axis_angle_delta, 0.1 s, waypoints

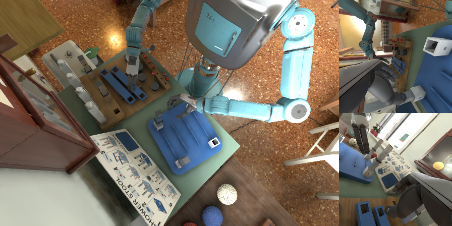R 516 -141 887, 34 24 -91, 73 54 42, 44, tips 15 18 124, 21 76 125, 4 77 125. L 487 94 902, 66 -20 -72, 28 96 0, 44, tips 15 -17 124, 21 -76 126, 4 -76 125. Base. Camera 754 230 1732, -28 -17 -95, -68 73 7

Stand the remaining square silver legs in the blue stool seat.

right position: -0.1 0.1 0.0; rotation: 0.71 -0.49 0.51 0.1; gripper: 4.3; thumb: 0.0 0.0 0.0; index: 0.0 0.0 0.0; middle: 0.0 0.0 0.0
left position: 0.0 0.0 0.0; rotation: 0.83 -0.32 0.46 0.1; gripper: 4.3; thumb: 0.0 0.0 0.0; index: 0.0 0.1 0.0; middle: 0.0 0.0 0.0
base: -0.2 -5.1 -4.2
